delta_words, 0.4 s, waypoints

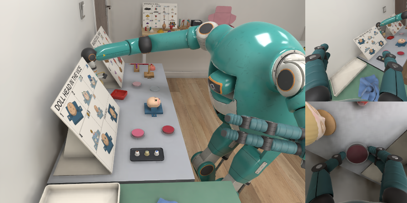R -281 578 1003, -1 100 0, 66 1 -75, 52, tips 0 -33 145, 12 36 147, -12 36 147. L 165 228 329, -84 7 54, 51 41 75, 126, tips 0 75 145, 12 -74 147, -12 -74 147. Base. Camera 1346, 2 50 87, 100 -3 0

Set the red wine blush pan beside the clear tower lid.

R right 7 up 21 away 11 tipaway 1 ccw 5 close 15t500511498i500491499m500489498 L right 0 tipaway 0 B500500500
